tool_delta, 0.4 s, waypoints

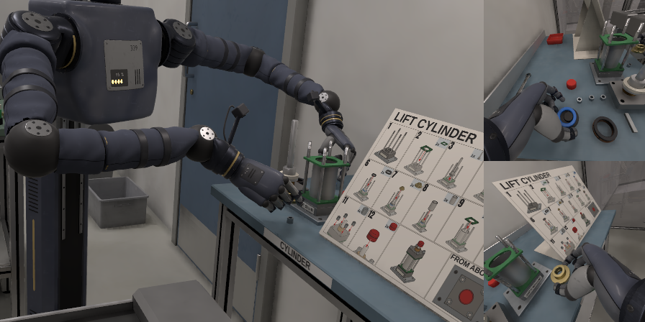R 131 363 1079, 58 61 53, 67 0 -74, 24, tips 15 20 125, 16 72 125, 6 45 63, -10 43 56, -22 41 51. L 266 389 1400, -34 87 -37, -73 0 68, 41, tips 15 -8 125, 15 -85 126, 6 -43 74, -10 -41 66, -21 -39 59. Base. Camera 427, 2 26 97, 100 -9 0

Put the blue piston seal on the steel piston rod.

R500500500500500500485t502513498i501487497m500500500r500500500l500500500 L486500519500500500501t500500500i500499500m500500500r500500500l500500500 B500500500
